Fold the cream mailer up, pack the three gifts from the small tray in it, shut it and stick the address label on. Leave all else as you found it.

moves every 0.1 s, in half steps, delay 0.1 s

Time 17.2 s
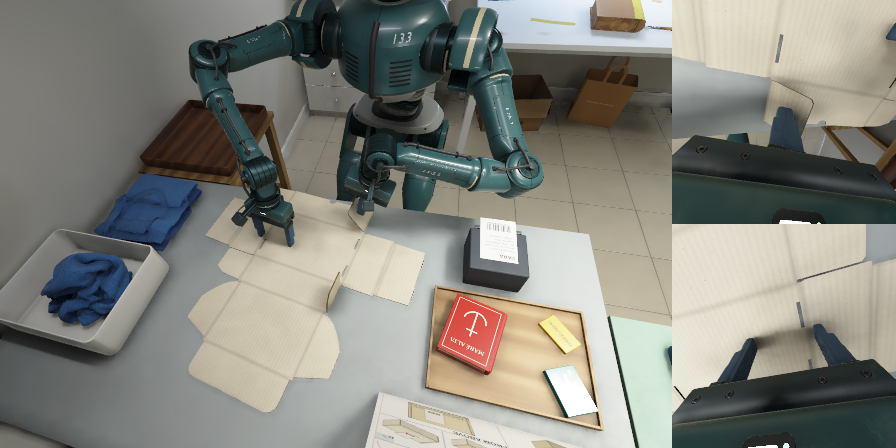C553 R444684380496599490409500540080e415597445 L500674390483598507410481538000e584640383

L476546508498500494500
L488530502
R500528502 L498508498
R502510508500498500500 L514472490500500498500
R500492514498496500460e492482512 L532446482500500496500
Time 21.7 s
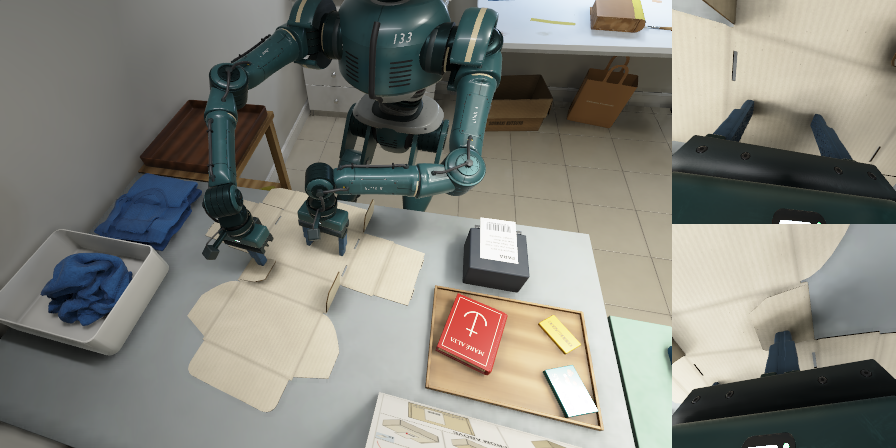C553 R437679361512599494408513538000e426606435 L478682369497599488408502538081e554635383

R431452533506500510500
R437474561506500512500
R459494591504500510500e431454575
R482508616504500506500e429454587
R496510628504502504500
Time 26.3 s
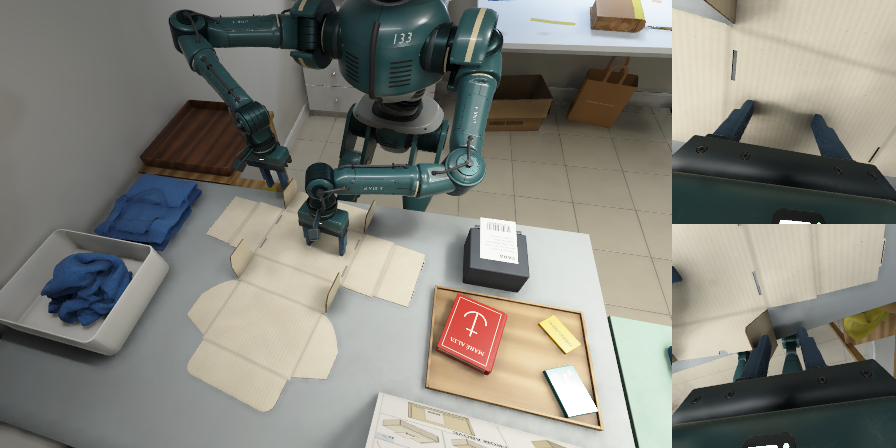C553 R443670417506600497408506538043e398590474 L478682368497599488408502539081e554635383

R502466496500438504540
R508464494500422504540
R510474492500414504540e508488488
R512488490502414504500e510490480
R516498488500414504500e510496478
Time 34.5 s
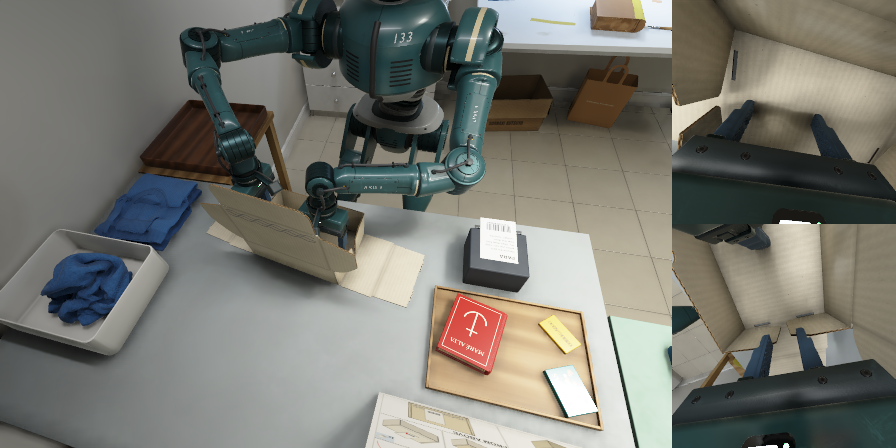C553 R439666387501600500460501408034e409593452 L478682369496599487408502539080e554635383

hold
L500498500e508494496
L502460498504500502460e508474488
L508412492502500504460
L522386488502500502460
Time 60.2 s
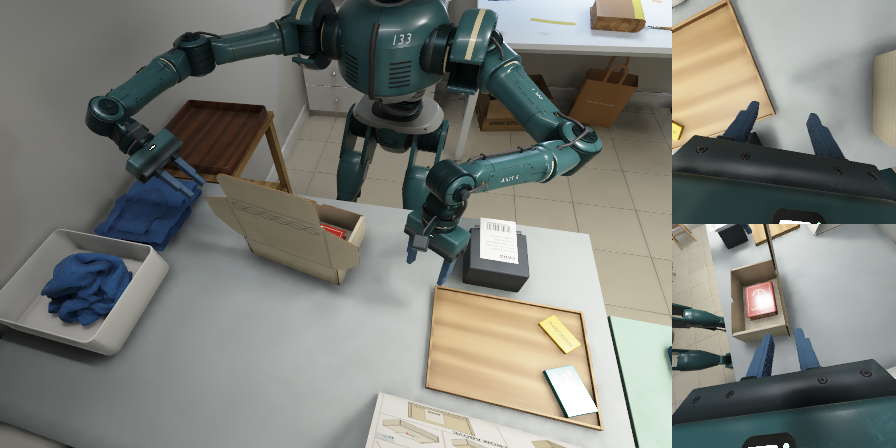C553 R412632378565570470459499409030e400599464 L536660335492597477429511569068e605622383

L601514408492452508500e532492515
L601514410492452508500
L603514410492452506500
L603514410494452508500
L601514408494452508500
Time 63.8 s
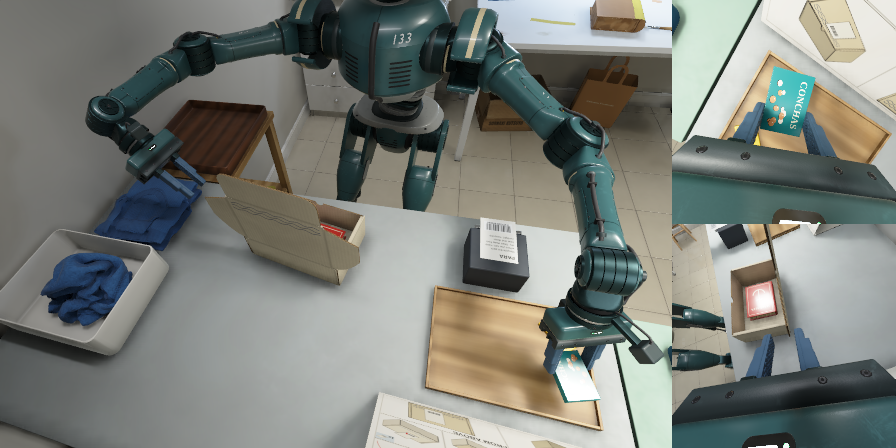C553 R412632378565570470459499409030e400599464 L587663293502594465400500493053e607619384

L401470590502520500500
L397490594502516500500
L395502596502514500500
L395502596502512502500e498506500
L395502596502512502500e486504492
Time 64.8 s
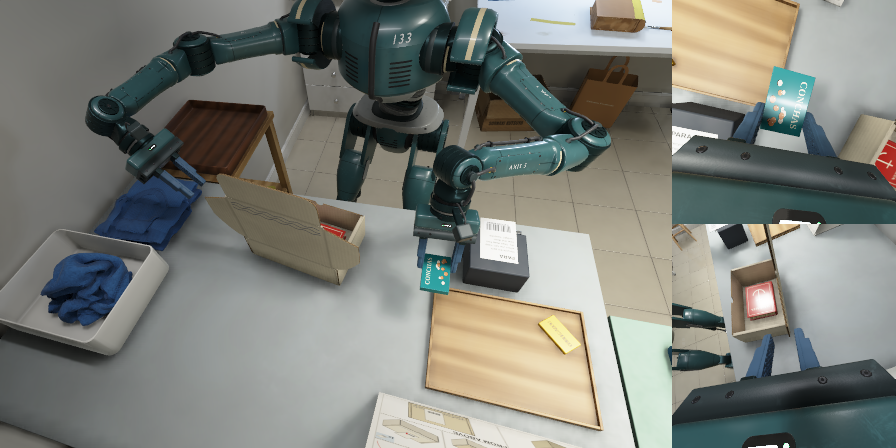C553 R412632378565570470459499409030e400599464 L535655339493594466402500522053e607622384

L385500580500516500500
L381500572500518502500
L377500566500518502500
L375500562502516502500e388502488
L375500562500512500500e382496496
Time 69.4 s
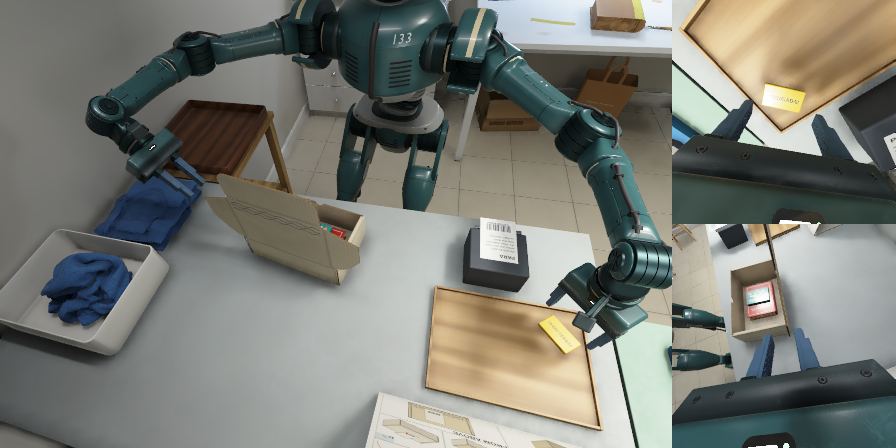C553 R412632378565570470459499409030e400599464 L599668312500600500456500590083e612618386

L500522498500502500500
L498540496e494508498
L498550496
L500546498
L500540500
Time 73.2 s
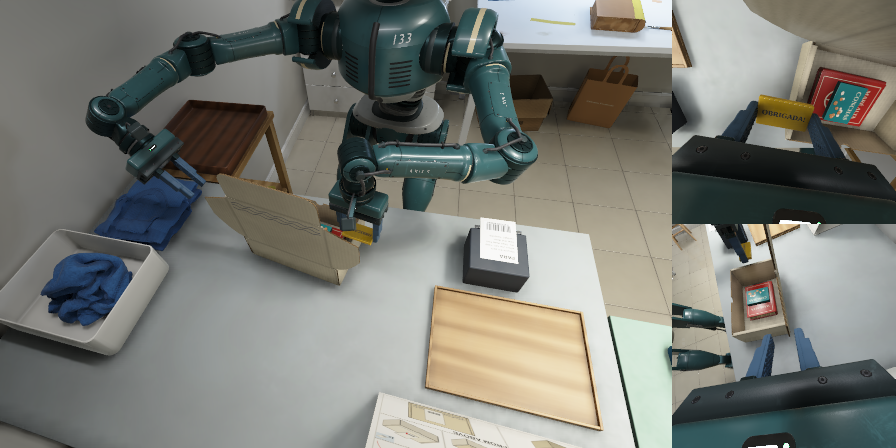C553 R412632378565570470459500409030e400599464 L497657362501600500410501543069e568619376

L383518548500498502500
L420546531
L462572515
L490570502
L500548498500500502512
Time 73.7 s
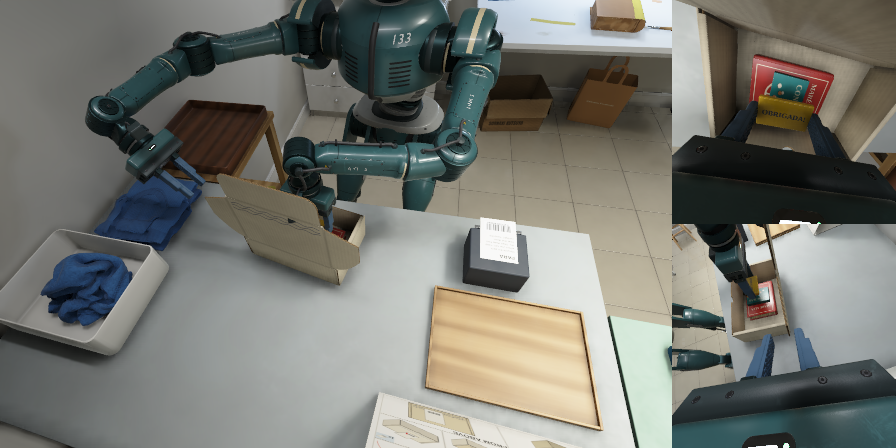C553 R412632378565570470459499409030e400599464 L473665372501600500409501541069e546622382

L500522500
L502508500500500500500
hold
hold
hold
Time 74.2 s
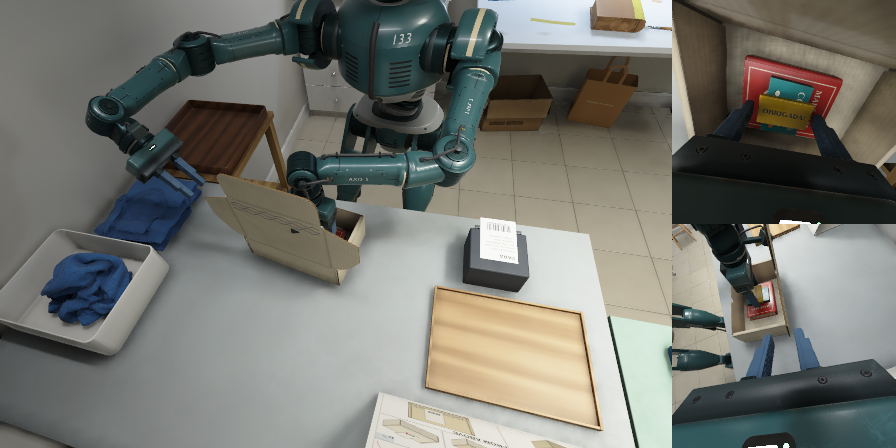C553 R412632378565570470459499409030e400599464 L473672372500600500409500541081e547625382

L500466498e498474494
L502434496500502500460
L516412490496512506460
L534414479494524514460
L555428465492540524461
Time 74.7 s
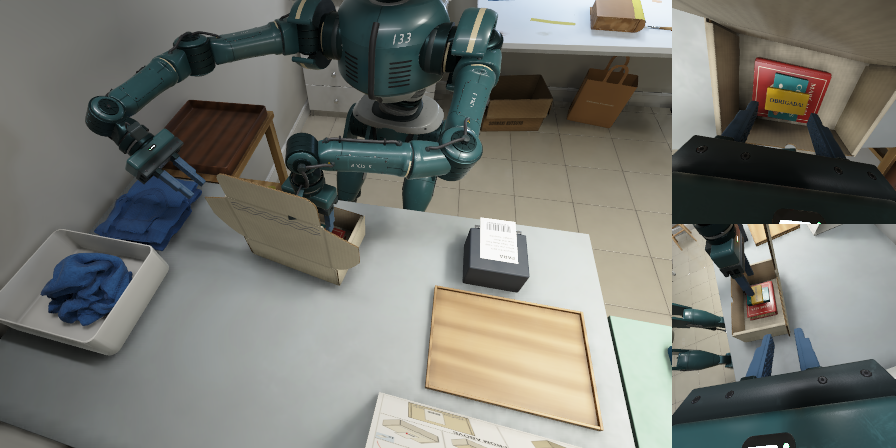C553 R412632378565570470459500409030e400599464 L475658371497600498411498546065e548619380

L569448455488552530500
L577458453487558532500
L577458453487558532500
L577460455489558532500
L577460455487558534500
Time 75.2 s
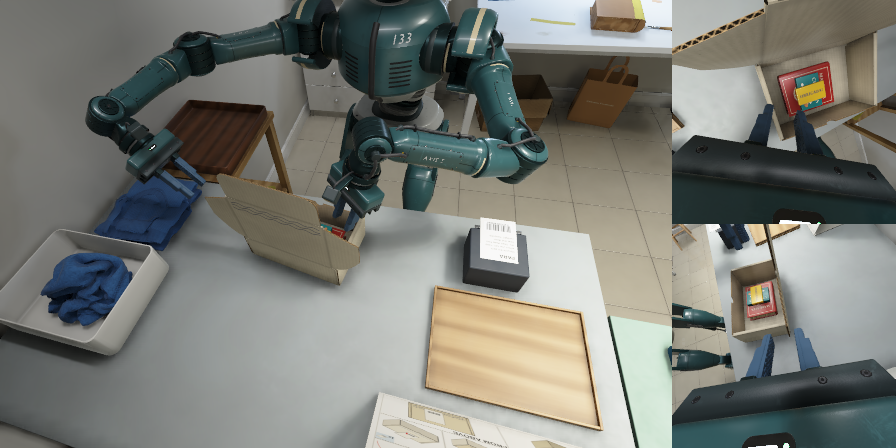C553 R412632378565570470459499409030e400599464 L493645360469595497445485582030e576619376

L575460453487558534500
L567458451487558532500e574502519
L545462447487558532500
L519468444487560532500
L493476438487558532500
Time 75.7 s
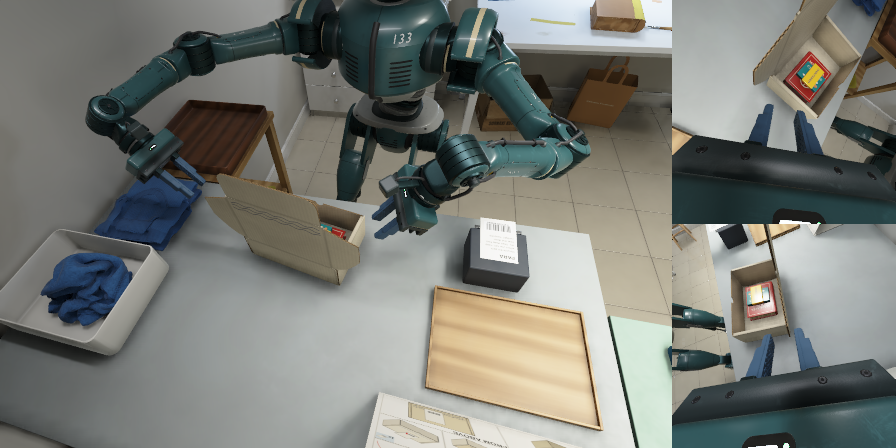C553 R412632378565570470459499409030e400599464 L509635347444582510499486599030e597620380

L475478434487556532500
L473484446488546526500
L477490462490532518500
L488494480494516510500
hold
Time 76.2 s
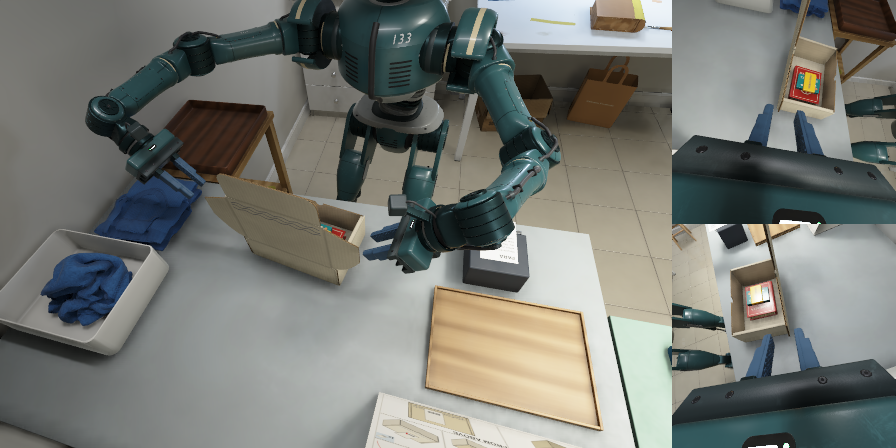C553 R412632378565570470459499409030e400599464 L504630334434570529540499592030e582619376

hold
hold
R522524490 L478526510
R544546479500500500482 L456548521500500500482
R550554477 L450554523
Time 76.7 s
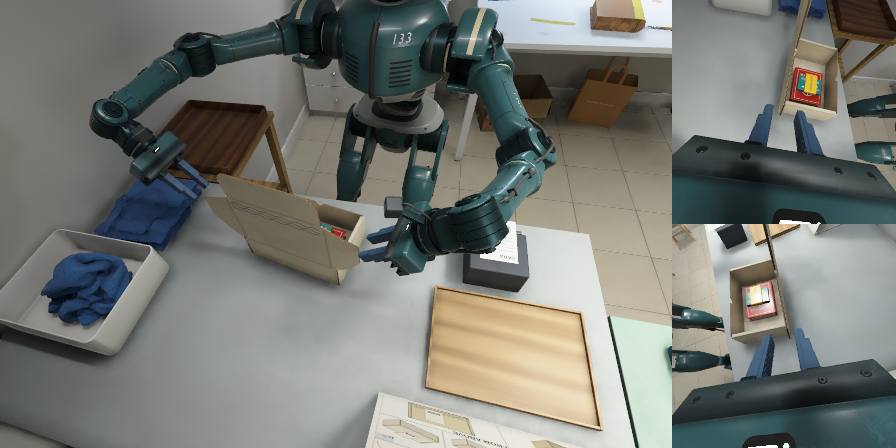C553 R415635377565570470459500409029e400600464 L501633335434569529541500591030e580619376

R540542481500500500475 L460542519500500500472
R524524490 L476524512
hold
hold
R504504500500502500500 L498502502500498500500
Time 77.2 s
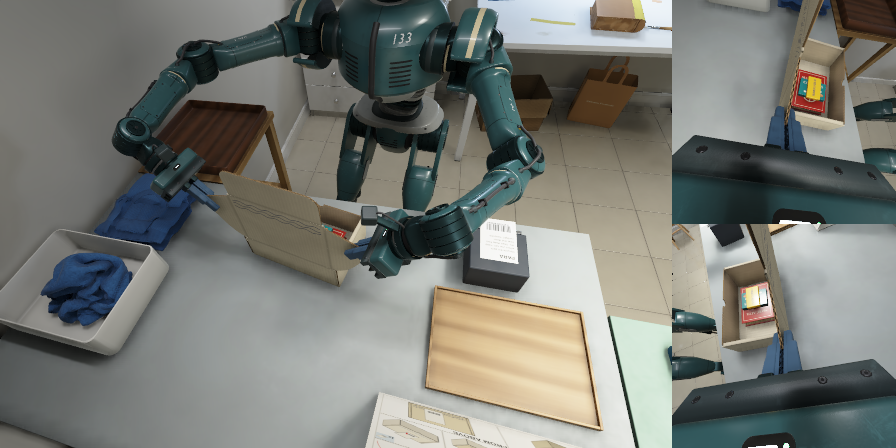C553 R422642373565570470459500409002e401604462 L495640338434569529541500591002e578624377

R506504506498518500500 L500502508500482500500
R510506514496538500500e467490573 L502502518498462500500e568522513
R514506518494550502500 L504502526498450502500e586522519
R516506520494554502500 L504502528498446502500
R516508518492554500500 L500504528498446504500
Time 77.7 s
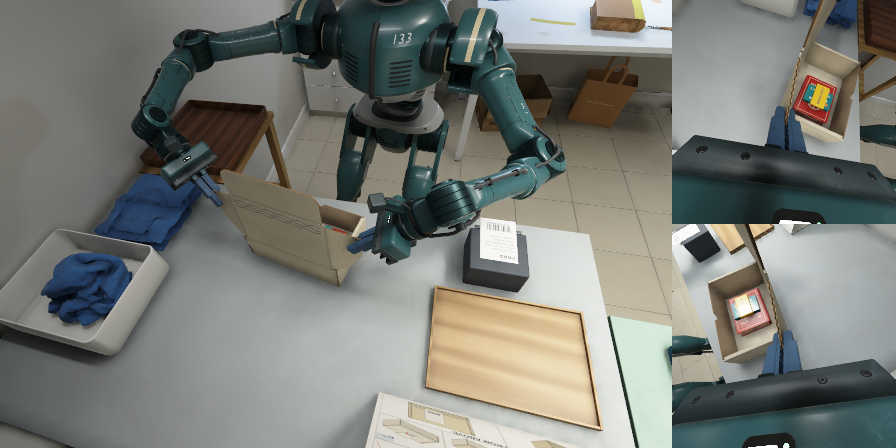C553 R424642376554569452436497424002e396602475 L496640342428569508514504599002e589628379

R518510518492554500500 L498504530498448504500
R516510516492550500500 L498504528498452504500
R516510514492546500500 L496506524498456504500
R516510512492542500500 L494506522500458504500
R516510510494540500500 L494506520500460504500
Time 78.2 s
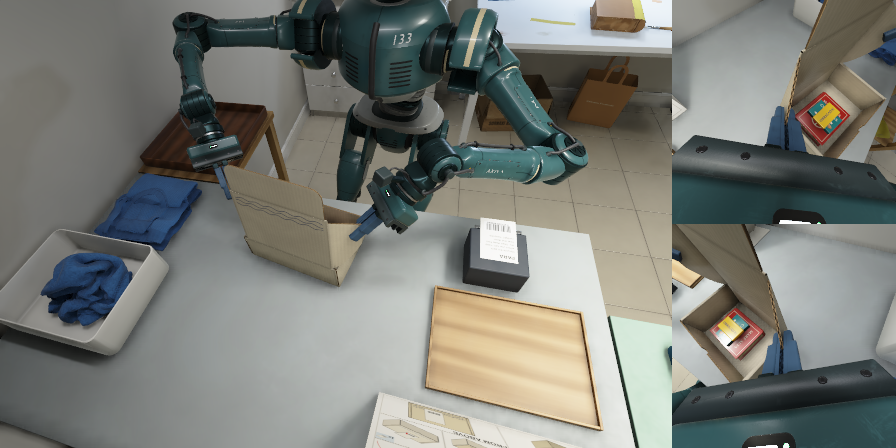C553 R429642381527564428409493460002e393597490 L496641348429564471469508595002e603630384

R516512508494540498500e498514498 L492508520502460504500
R520514508494544498500e498538484 L490508520502456506500
R520514508492550496500e500536472 L488510522502452508500
R522516504490552496500 L486510520502448508500
R522516502490554494500 L486510518502448510500
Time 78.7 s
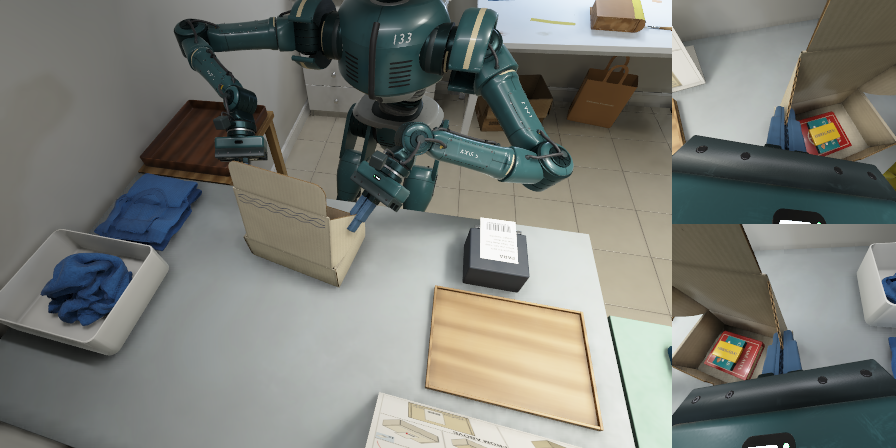C553 R434643383496558419400493500002e393601489 L494642354442557442433508574002e598636385

R522516502488552494500 L484510516502448512500
R522518502486552494500 L486512516500450514500
R520524506478542498500 L490518518492458518500
R516530512470530504500e525544444 L498524522480470520500e474522510
R512540518462516511500e519554466 L504532524470482522500e502536524
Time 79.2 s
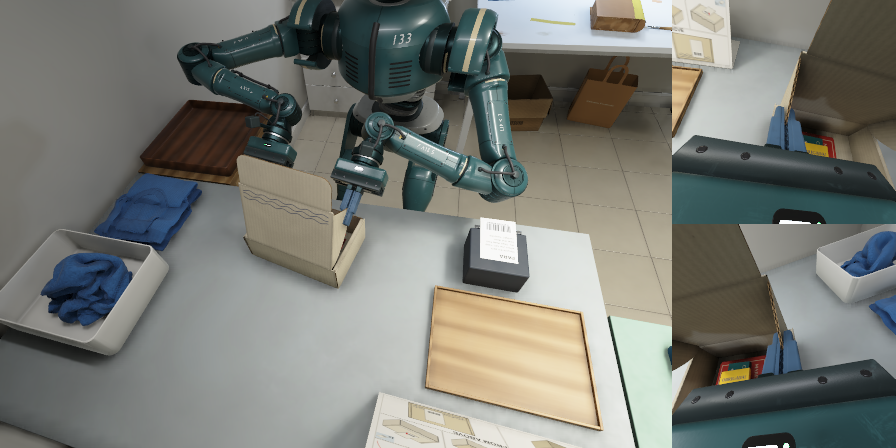C553 R440645384462544418409500542002e398608470 L491644359465543417408500539002e579645385

R510544524456508515500e518564480 L510536524462492523500
R508548526456502517500e516568490 L510538524460498521500
R506544522462502517500e518562490 L510536520464500517500
R504532514476502510500e512540492 L506524512476500512500
R500518508
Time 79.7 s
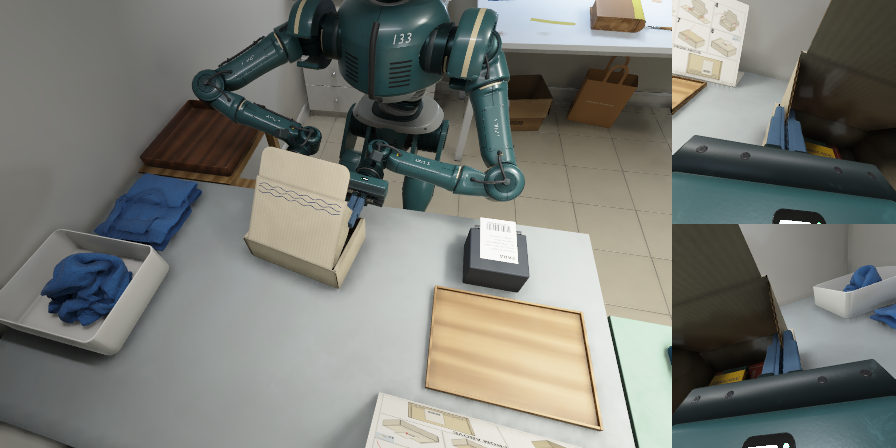C553 R443654389455503411411504545002e402623464 L493653365464505407407496536002e584655392

L500500500
hold
R500500500500500500500 L500500500
hold
hold
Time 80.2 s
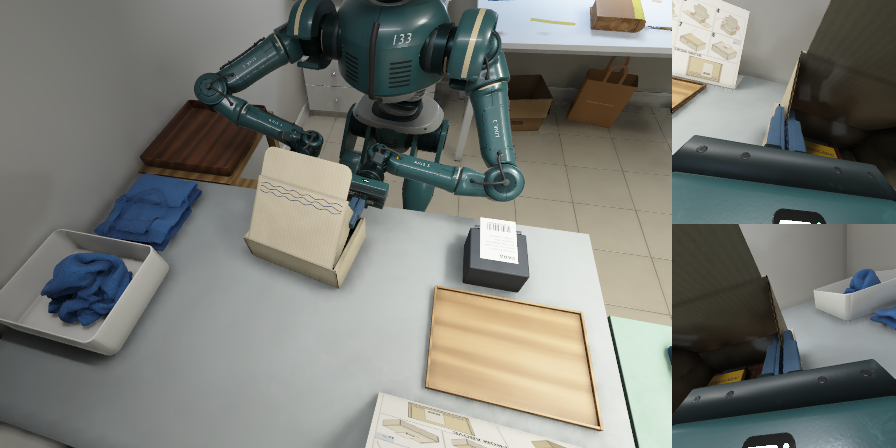C553 R443655390455502411411504545002e403625463 L493654365464503407407496536002e584656393

hold
R500500500500500500500
hold
hold
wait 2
R500500500500500500513
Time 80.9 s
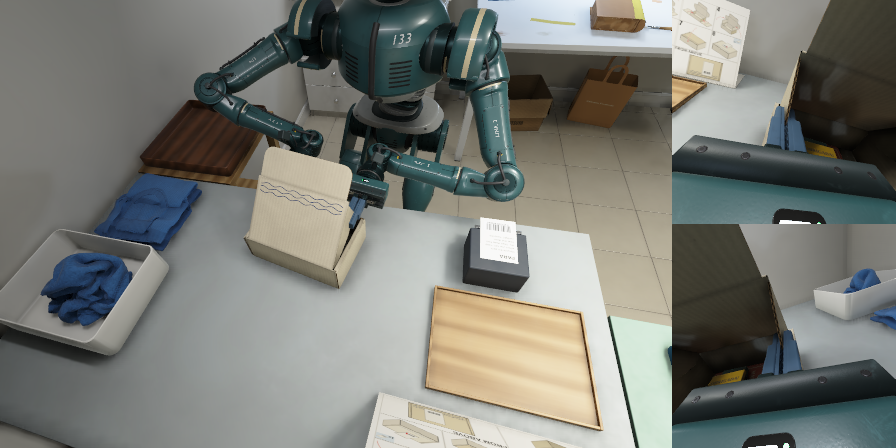C553 R443654390455502411411504545002e403625463 L493654365464504407407496536002e584656393

hold
R500500500498500500500
hold
R504502512500500498500
R515506538
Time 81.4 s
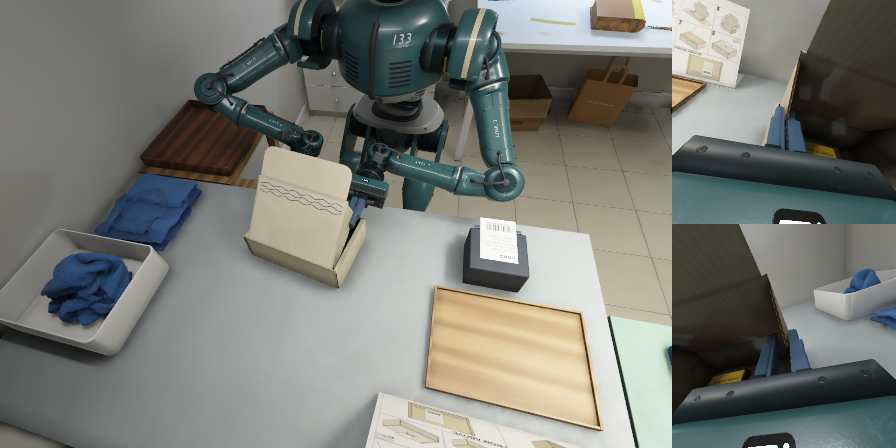C553 R443655390455502411411504545015e403625463 L493654365464504407407495536002e584656393

R527506560502500498500e502534518
R535504569e504554528
R511500560500502500515e495550550
R457502539e471516586
R418500509506494504534
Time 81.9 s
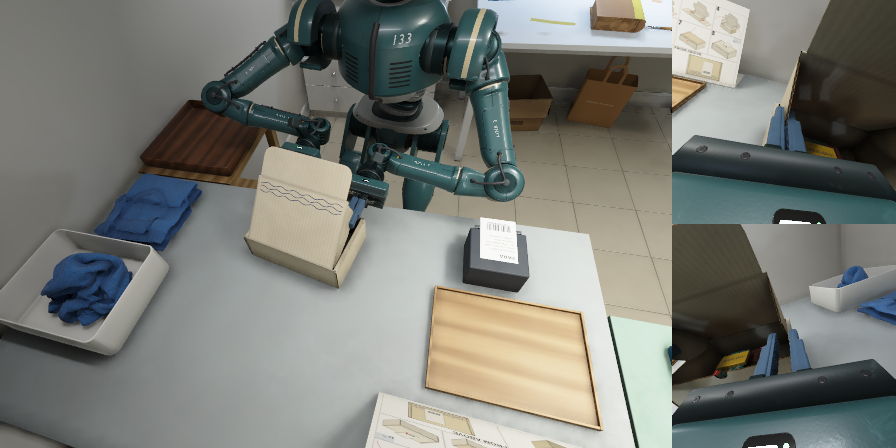C553 R447655404455504411411505546020e403634469 L493654365464504407407496536002e584656393

R412496487522480510500
R424492471540468515500
R435490461554460519500
R451484459556458519532
R472474468548460515500
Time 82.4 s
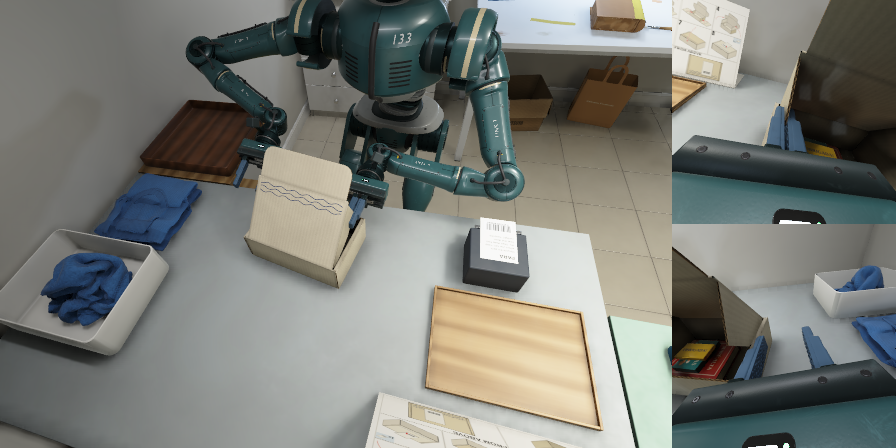C553 R427654398474527407404483521054e392616497 L493654365464504407407496536002e584655393

R486470476542466513500
R490470480540468513500
R496466484538470513500
R504460488536470513500e506434478
R508456490538470513500e508436470
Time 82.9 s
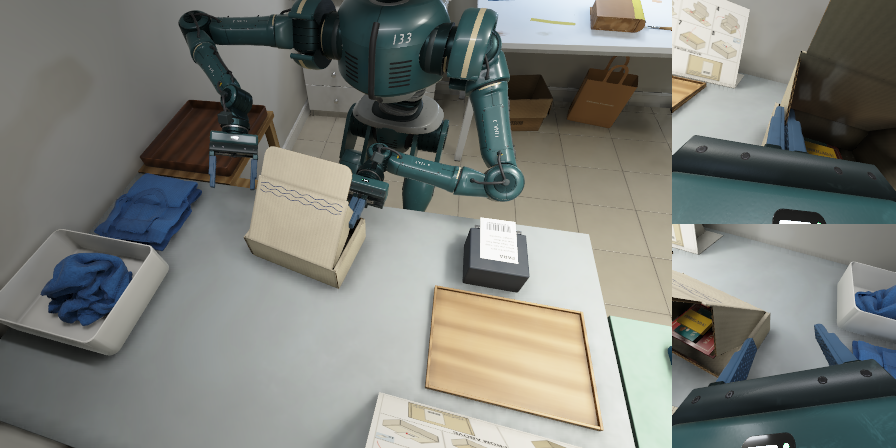C553 R424646393496558418406470483082e392601502 L493654365464504407407496536002e584655393

R508452490542468515500e509446458
R510446490548464517500e511458442
R514440490552458517500e519452424
R518436492558454519500
R522430490558452521500
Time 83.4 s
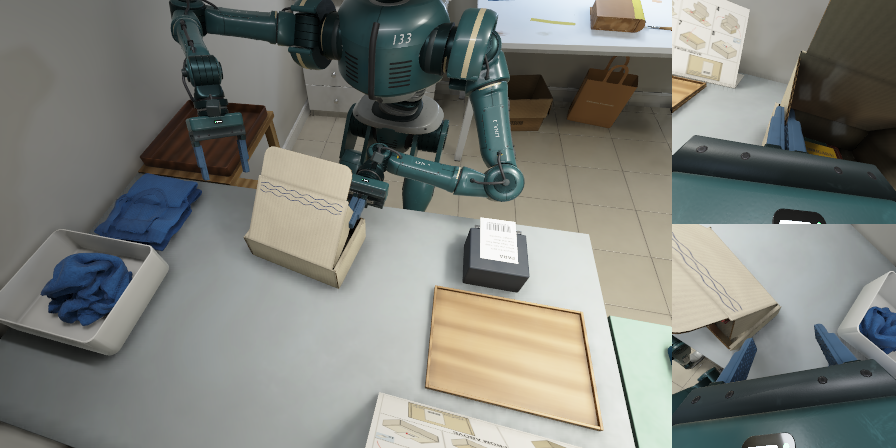C553 R426632390507586449423472442082e395587490 L493654365464504407407496536002e584656393

R542436485554454519500
R564450479546462517500
R594472471532474513500e576458397
R615490464520486508500e579468411
R623500462514490506500e581478417
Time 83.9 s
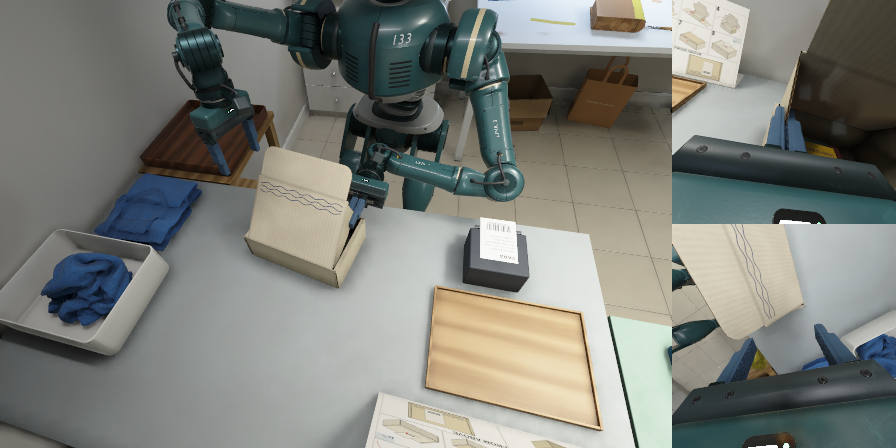C553 R442620384503599489451492413082e411572462 L493654365464504407407496536002e584656393

R623504462512490506500e585488421
R620514468510490504500e585498427
R606526476510492504506e575508441
R568546493e537516463
R530564506e500520488
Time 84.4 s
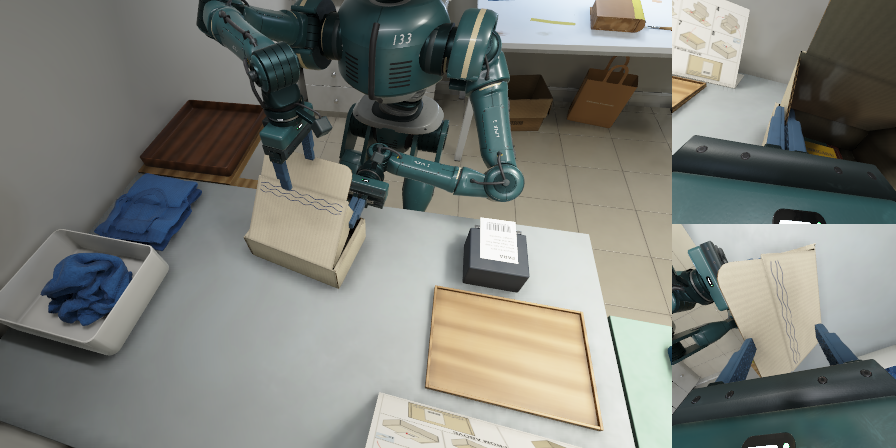C553 R471623376499600500458500409087e432570442 L493654365464504407407495536002e584656393

R508572514e482522498
R504574510496500500491e482520500
R500574504490500504500
R496570496486500506479
R492554490486500506500
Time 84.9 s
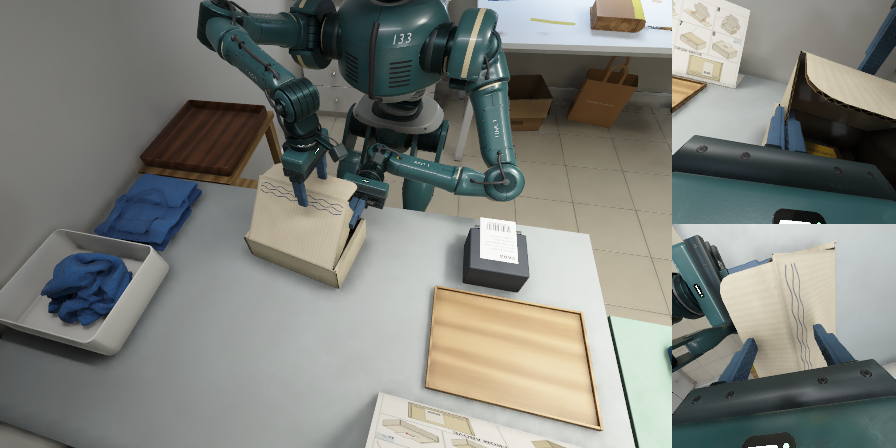C553 R474640379498600497458496409075e431575440 L493654365464503407407495536002e584656393

R492536488490500504500
R492522494
R494516498502500500509 L498498500502502500513
R498508504518500492500
R500498506530500486514 L502498506
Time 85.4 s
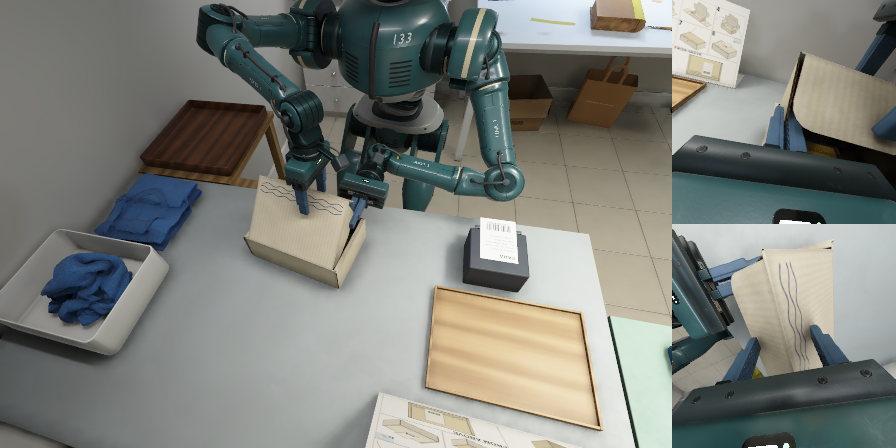C553 R473646378497600493459492409075e430577439 L493654365464503407407495536008e584656393

R502490508536502483500 L512500528500500500500
R502490508532500486500 L521500552
R502494506520500490500 L527500568e502518516
Re506500496 L531498564502502498485e510512512
L540500527508514492500e554482497
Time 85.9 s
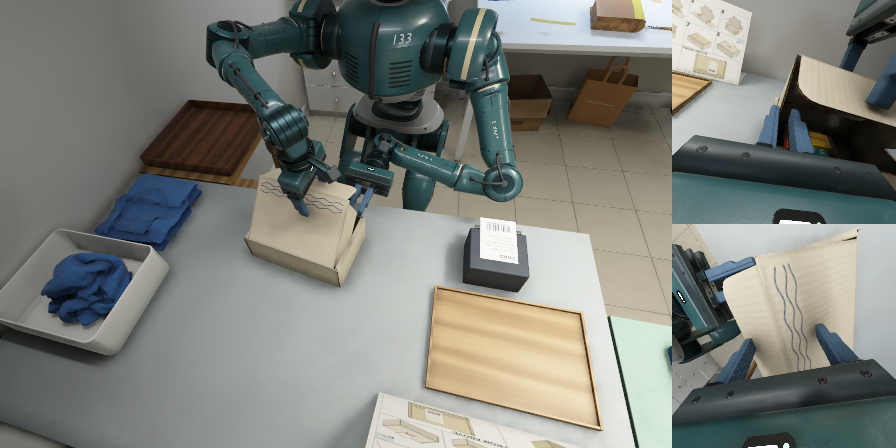C553 R474644379508598517459519411085e433583435 L497653376463504407407495537015e585658395

L548502487512526486500e604444486
L547504463516534484500e626412484
L537504463518534484500
L522502478512522490500
hold
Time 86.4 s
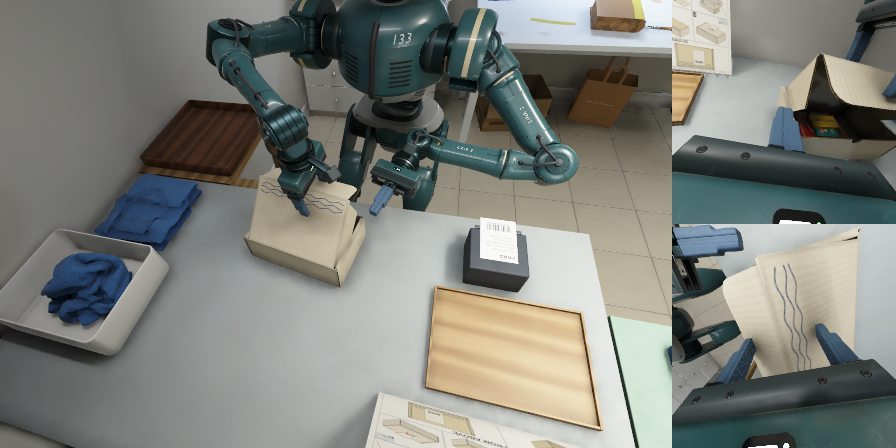C553 R474644379508598517459519411085e434582435 L508654372444520419418501557000e608644393

hold
L496500494502502498500
L484504470510520488500
L469508446520538480500
L461510441522542480500
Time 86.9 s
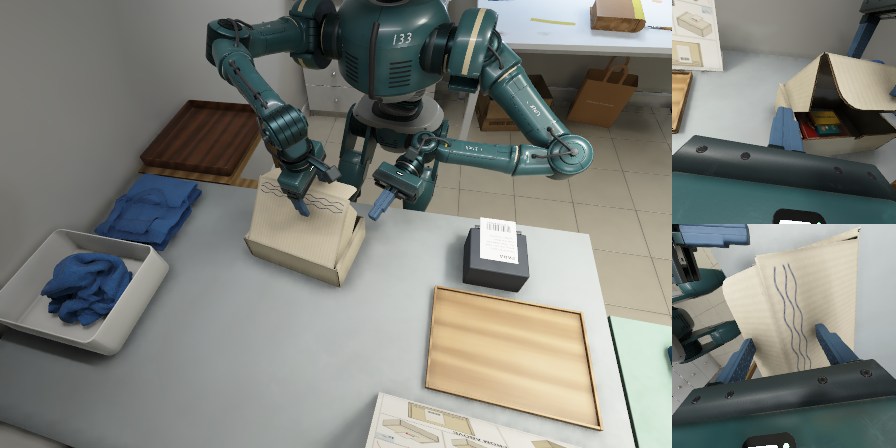C553 R474644379508598517459519411085e434582435 L506655368438528427424502565000e613638393

L457512453520536484500
L460522477512522492500
L464530499
L476538506
L488534504e486516498
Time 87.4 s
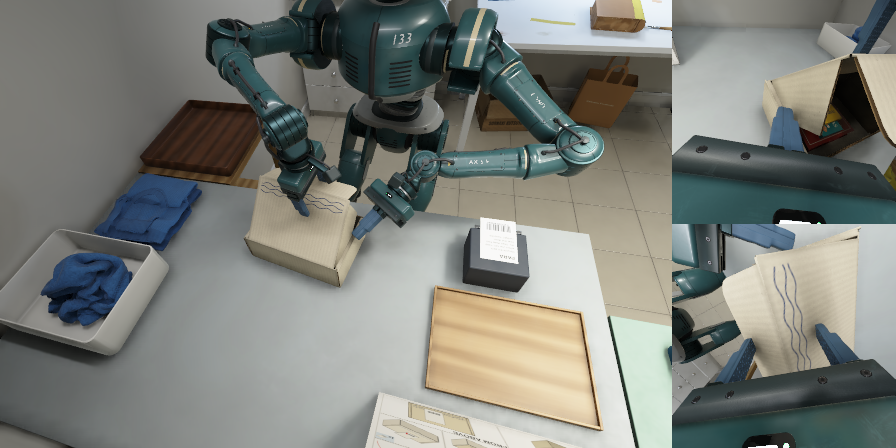C553 R474644379508598517459519411085e434582435 L496660360427542445440500580000e612629388

L496524502
hold
hold
hold
R496510492482498508482
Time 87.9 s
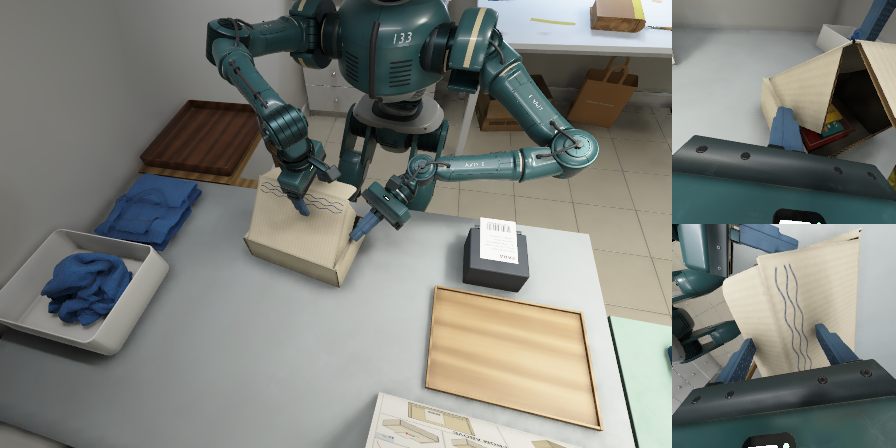C553 R474644380508598517459519411085e434582435 L495662360427539444440500580000e610631388

R492518486462498519473
R490520484452498523500
R492522486454498523490
R496530496458498519489e492470522
R500540506464498517500
